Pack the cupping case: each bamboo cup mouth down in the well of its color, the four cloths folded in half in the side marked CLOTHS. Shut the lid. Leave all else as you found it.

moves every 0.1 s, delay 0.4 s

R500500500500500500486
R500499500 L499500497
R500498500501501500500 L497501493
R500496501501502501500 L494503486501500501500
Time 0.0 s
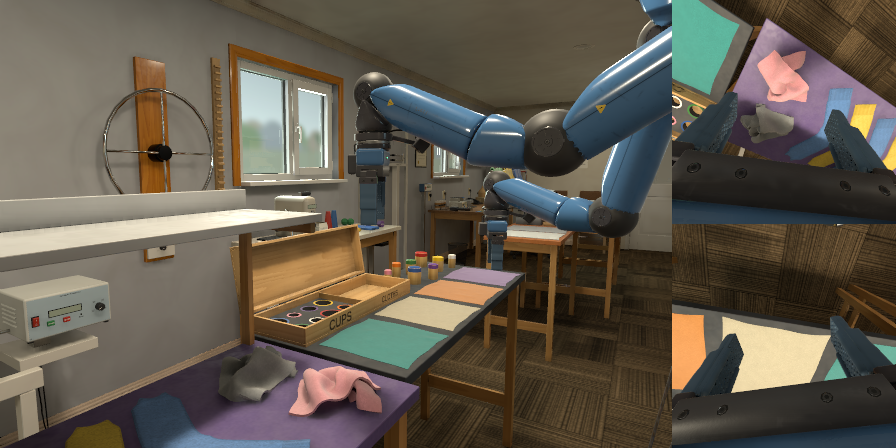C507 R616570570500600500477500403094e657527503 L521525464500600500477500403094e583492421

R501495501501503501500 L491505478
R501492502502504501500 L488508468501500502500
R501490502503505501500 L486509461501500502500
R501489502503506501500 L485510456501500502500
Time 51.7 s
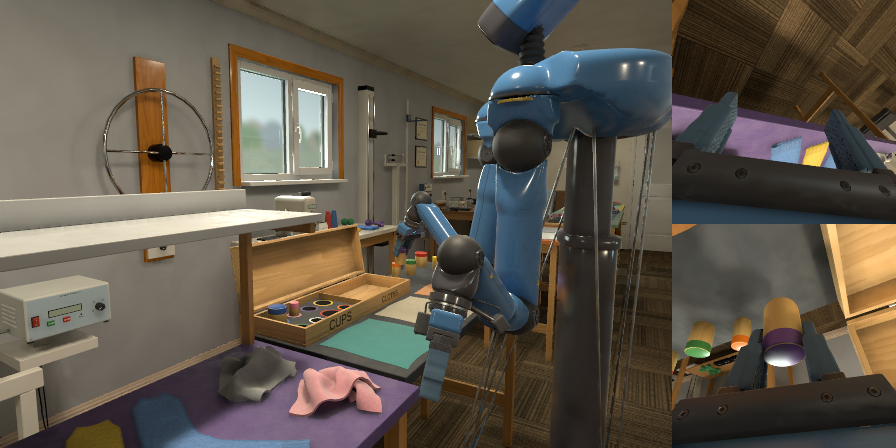C507 R561581680471589534425501434039e618578611 L540591425472591468482463409094e601579495

R471500462500487500500
R472500462499487500500
R472500462499488500500
R473500461499488500500
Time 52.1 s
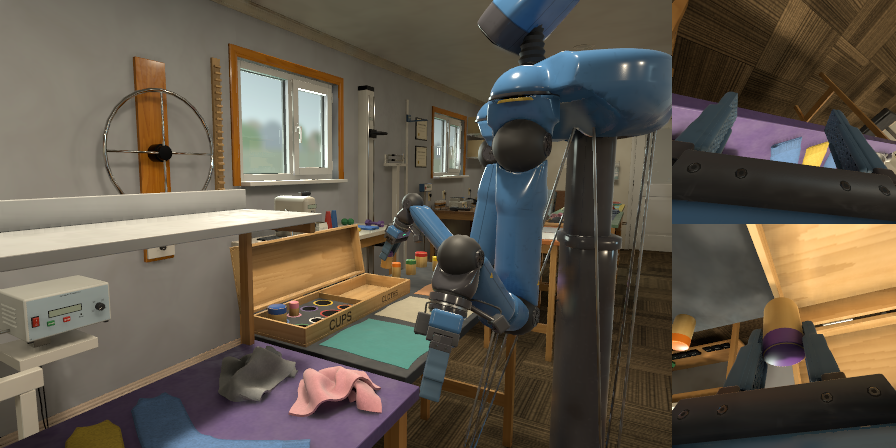C507 R547582665463589528441500419039e617579607 L540591425472591468482463409094e601579495

R474500461499488499500
R474499461499489499500
R473500462499489499500
R473500462499489499500
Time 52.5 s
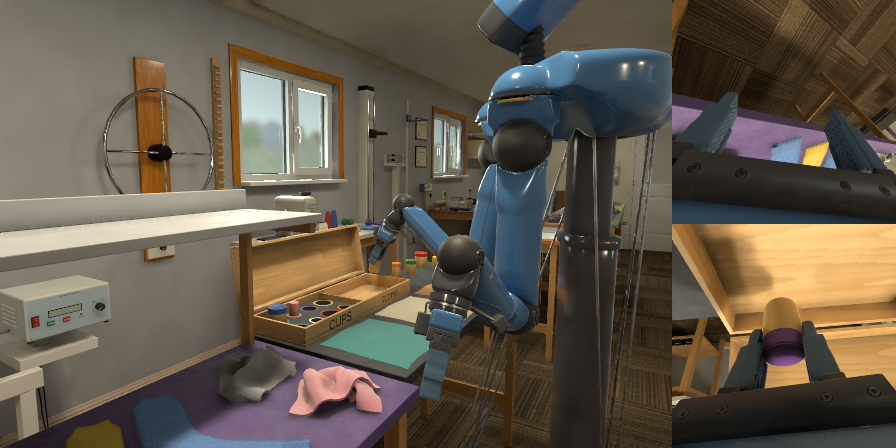C507 R533582646458589519460500409039e614578606 L540591425472591468482463409094e601579495

R473500462499490499500
R472499463499490499500
R470500464499490498500
R469500465500491497500
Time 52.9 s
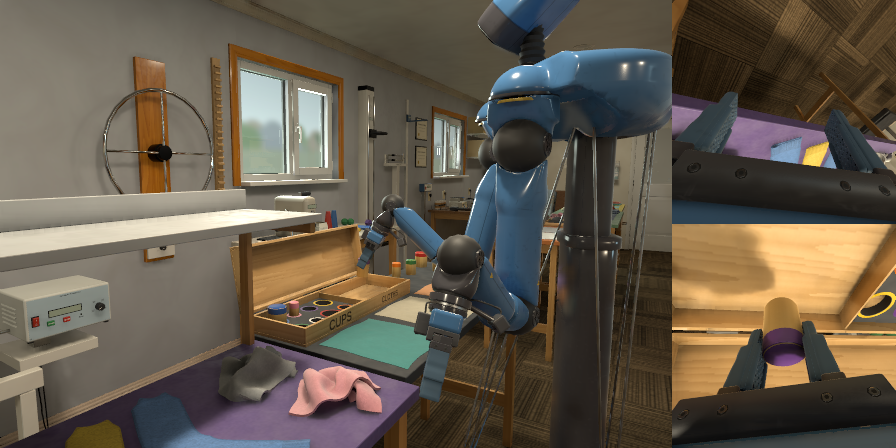C507 R521582628457590511476500403039e607577605 L540591425472591468482463409094e601579495

R469500467500491497500
R468501468499491498500
R467501469499492498500
R468501470500492498500
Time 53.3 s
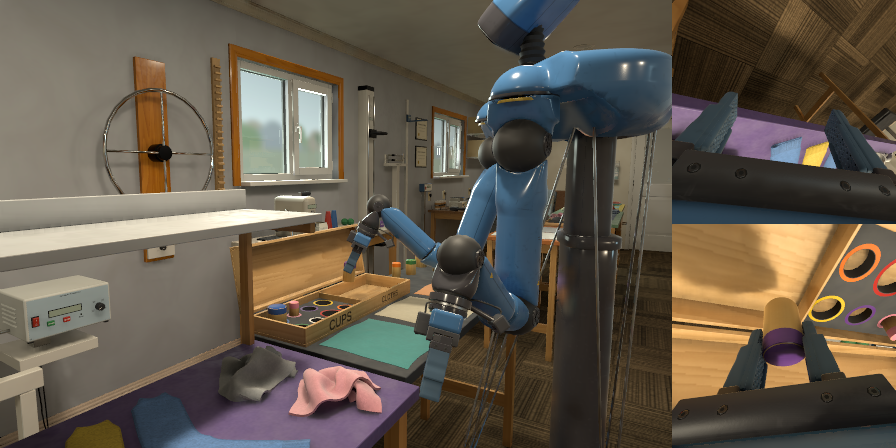C507 R510582614458591505489500401039e599575603 L540591425472591468482463409094e601579495

R472501474500493498500
R476503478500494498500
R479506482500495499500
R482509485500496499500
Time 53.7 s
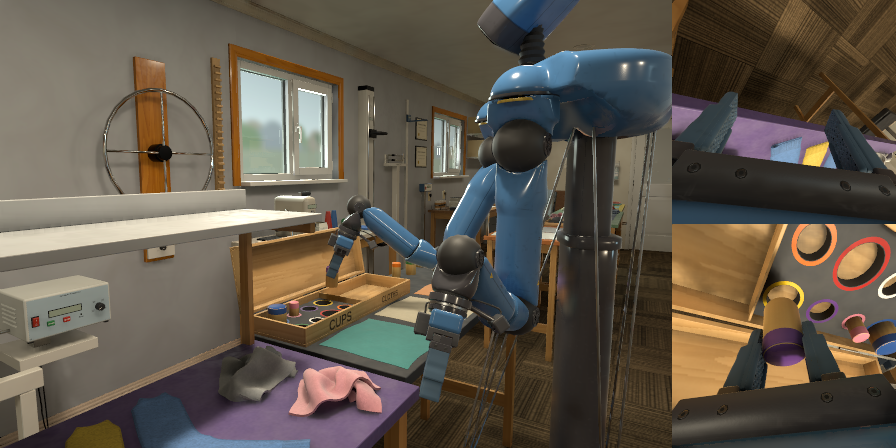C507 R494583598463593499503500400039e583569599 L540591425472591468482463409094e601579495

R487512489
R492514493500498500500
R497514497
R499513499
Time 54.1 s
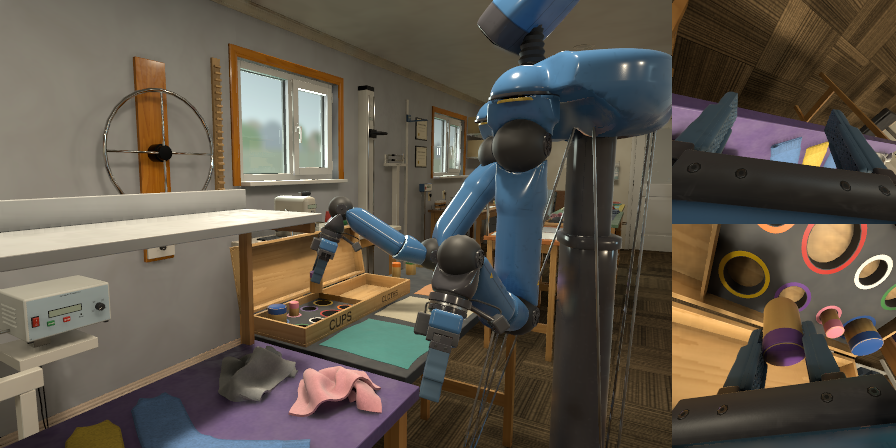C507 R485585589465594496511500401039e577565596 L540591425472591468482463409094e601579495

R500511500
R500508501
R500505501
hold
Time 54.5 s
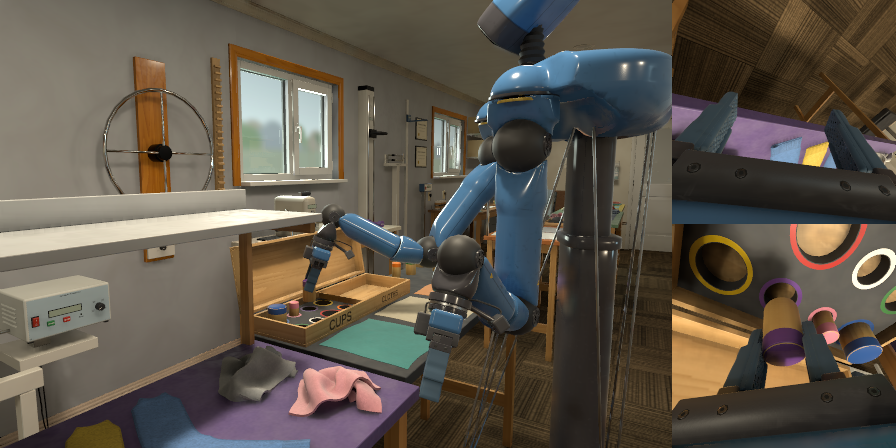C507 R480591586466594495515500401039e575564595 L540591425472591468482463409094e601579495

hold
hold
hold
R501500499
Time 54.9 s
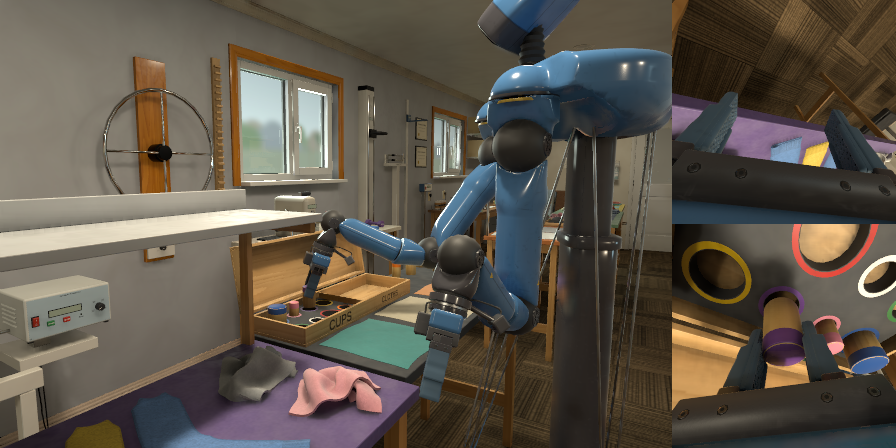C507 R480595586466594495514500401039e576564595 L540591425472591468482463409094e601579495

R500501499
R500503499
R500504500
R500505500
R500506500
R501507500
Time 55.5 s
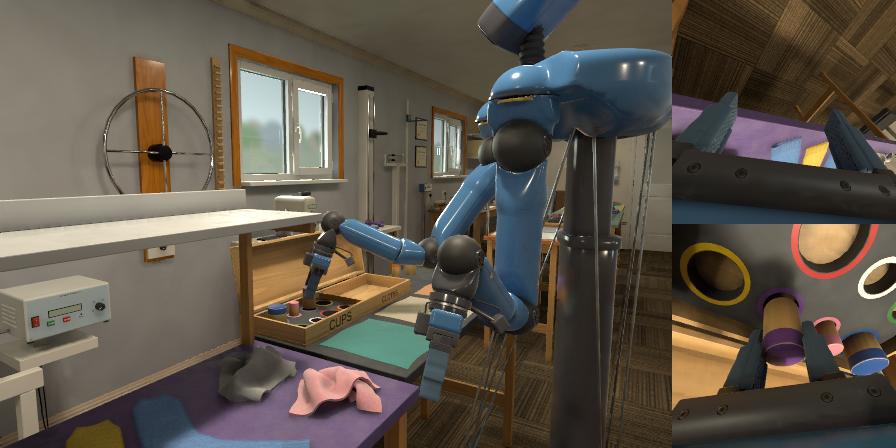C507 R480595586466594495514500401039e576564595 L540591425472591468482463409094e601579495

R501507500
R500507500
R500506500
R500505500
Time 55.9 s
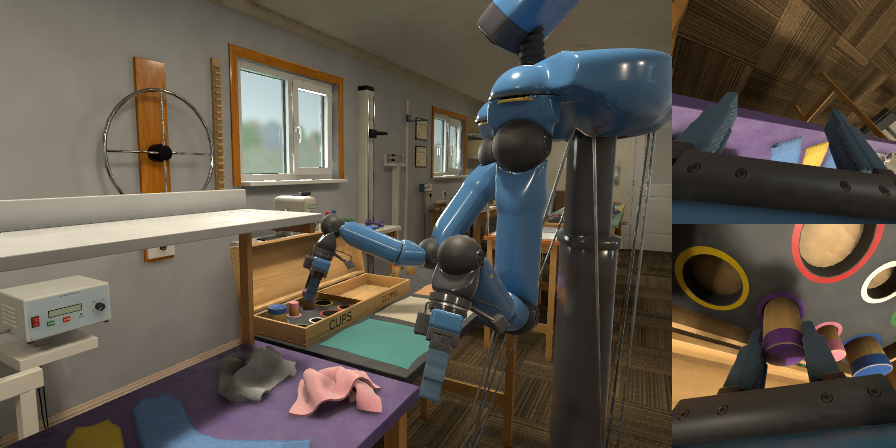C507 R480598585466594495514500401039e577565595 L540591425472591468482463409094e601579495

R500503500
hold
hold
R500500500500500500522
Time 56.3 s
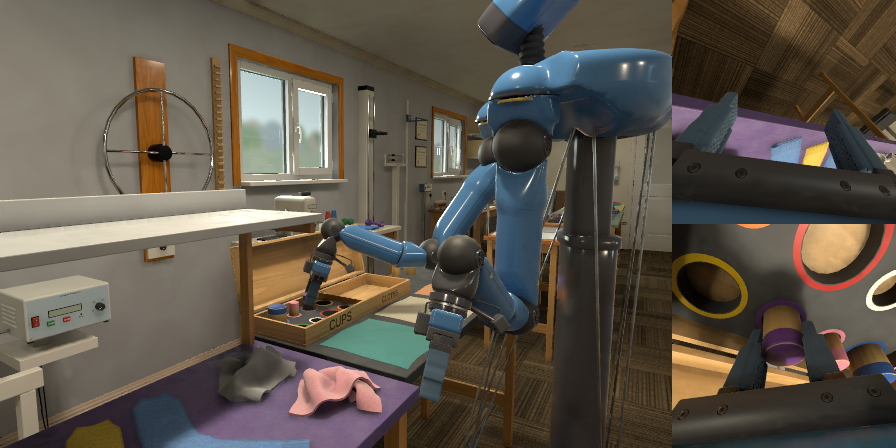C507 R480601585466594495514500401039e577565595 L540591425472591468482463409094e601579495

hold
hold
hold
hold
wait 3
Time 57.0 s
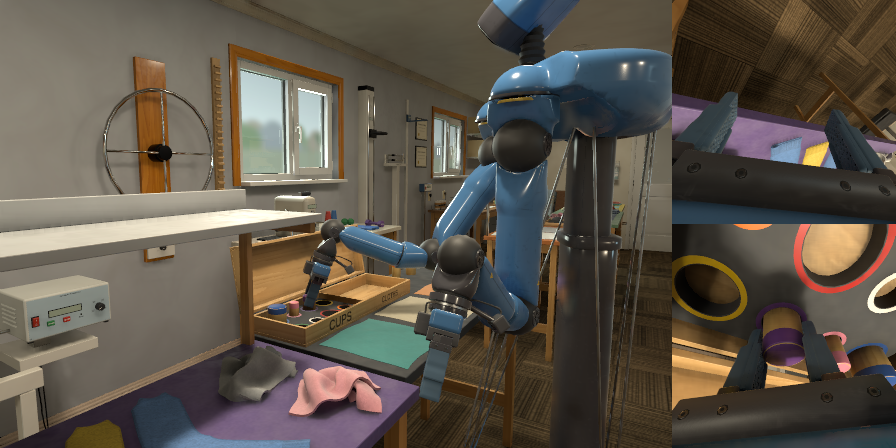C507 R480601585466594495514500401039e578565595 L540591425472591468482463409094e601579495

R501495500
R501489500
R501483500
R501480501500500501500
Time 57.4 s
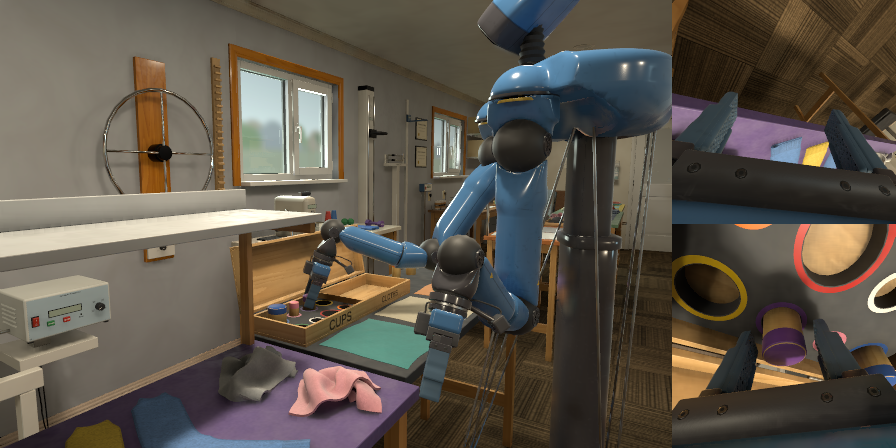C507 R480601585466594495514500401061e578565595 L540591425472591468482463409094e601579495

R503478502499501502500
R507479504499501502500
R517482512500503502500
R526485521500505503500
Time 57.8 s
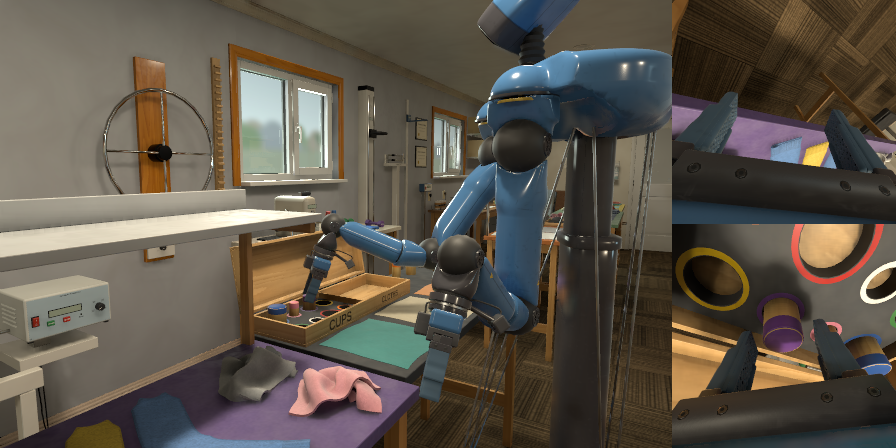C507 R481595586465594495514500401061e577565595 L540591425472591468482463409094e601579495

R532490528500507503500
R535494532500509503500
R536498535500510502500
R536500537500510501500
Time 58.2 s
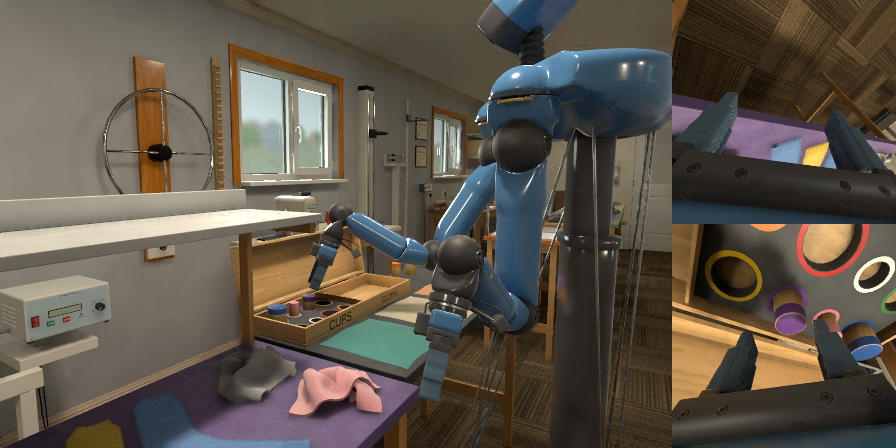C507 R486587589462593496511500401061e579566596 L540591425472591468482463409094e601579495

R534500537500510501500
R533500538500511501500
R532500540501512501500
R532501541501512501500
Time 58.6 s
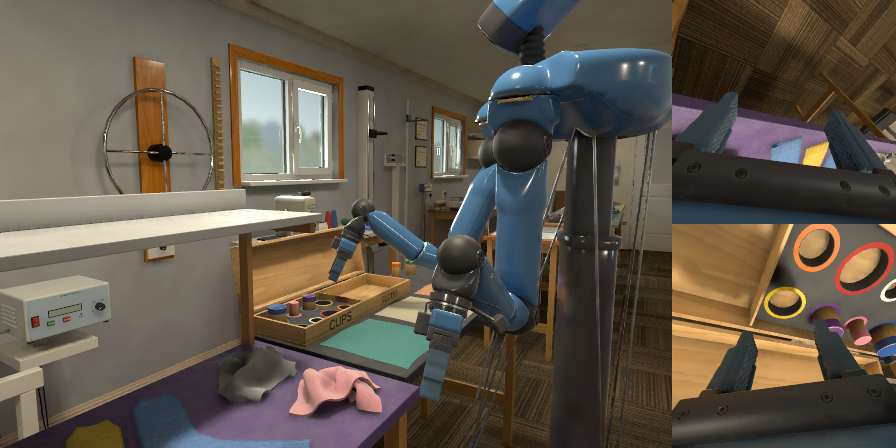C507 R501585604458591501498500400061e592573600 L540591425472591468482463409094e601579495

R531501541500511501500
R530500542500512500500
R529500543501512500500
R528500543501512500500
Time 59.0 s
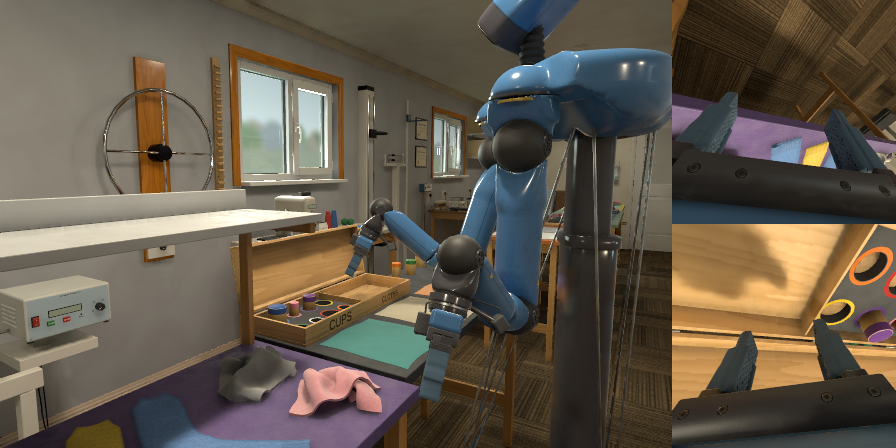C507 R515585621457590508481500402061e604577604 L540591425472591468482463409094e601579495

R529500542501513500500
R529500542501513500500
R530501542501513500500
R530500542500513500500
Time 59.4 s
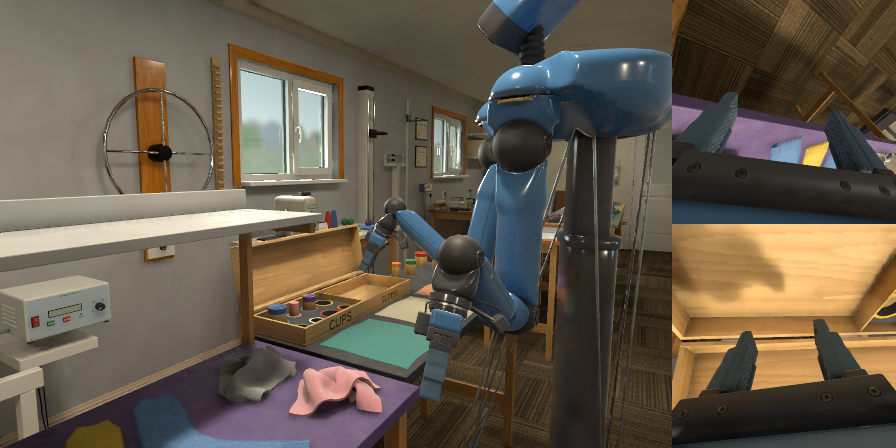C507 R529585639458589515464499407061e613578605 L540591425472591468482463409094e601579495

R531500541500513500500
R532500541500513499500
R534500539500513498500
R536500538500513499500
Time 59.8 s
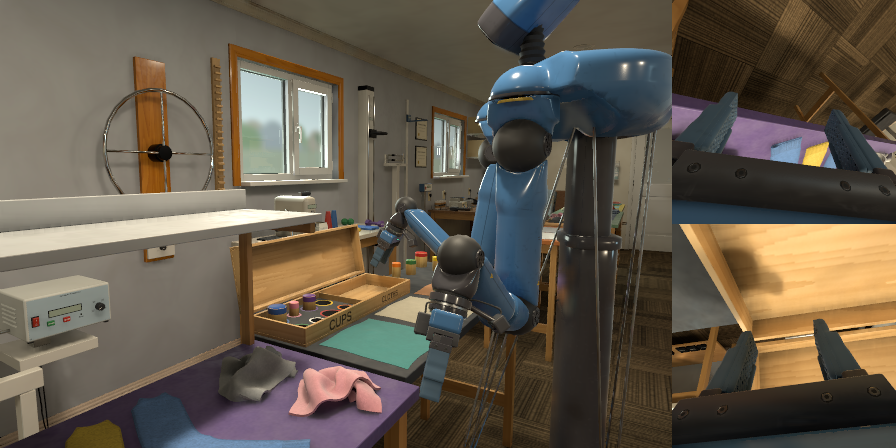C507 R542585657461589524447500415061e617579606 L540591425472591468482463409094e601579495

R537500537500514499500
R537500536500514498500
R537500536499513498500
R536500537499513499500
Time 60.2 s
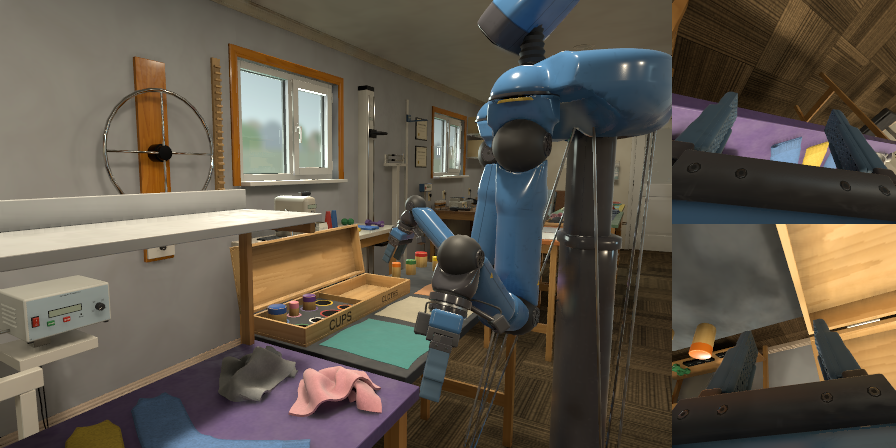C507 R556585674467590530432499427061e618579608 L540591425472591468482463409094e601579495

R535500538499513499500
R534500538499512498500
R533500539499512499500
R531500541500511499500
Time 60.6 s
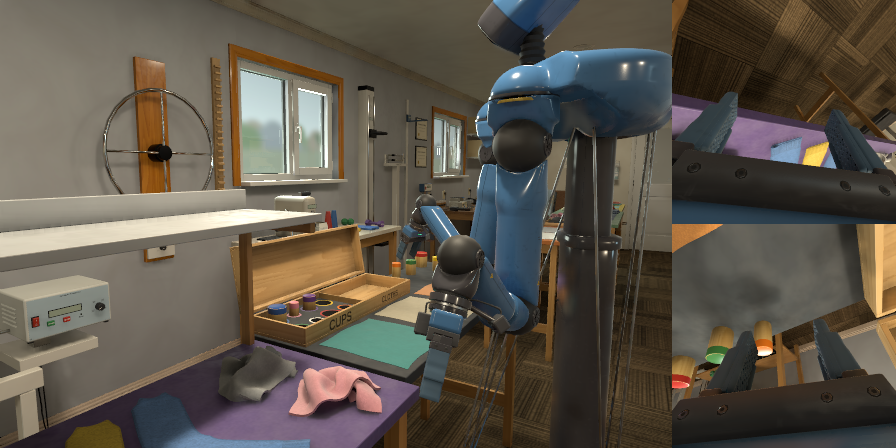C507 R572585690475591534419499442061e619578612 L540591425472591468482463409094e601579495

R529500542500511499500
R528500542500510499500
R528501542500510500500
R529501542500510500500
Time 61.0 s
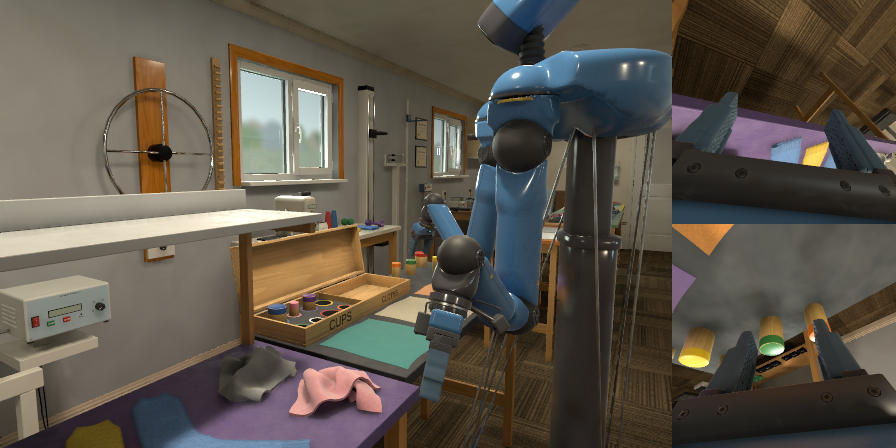C507 R589585709483592537409500459061e618576624 L540591425472591468482463409094e601579495

R528502542500509499500
R527503540500509499500
R523504534500509500500
R519507526499508500500
